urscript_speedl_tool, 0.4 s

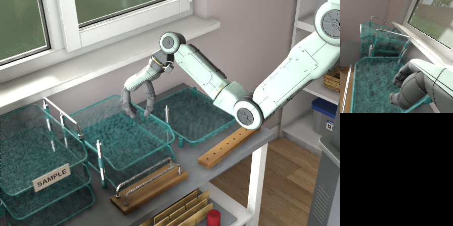R -123 855 1279, 3 98 -21, -100 3 2, 26, tips 20 34 148, 27 78 150, 6 80 149, -16 80 146. Base. Camera 1032, -1 56 83, 100 3 0

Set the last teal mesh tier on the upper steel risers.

speedl(in_tool([-0.104, -0.061, -0.004, 0.15, -0.19, -0.67]), a=5)
rq_move(192)
set_thumb([0.000, 0.000, 0.000])
set_index([-0.002, -0.001, -0.001])
set_middle([0.000, 0.000, 0.000])
set_ring([0.000, 0.000, 0.000])
set_base([0.000, 0.000, 0.000])
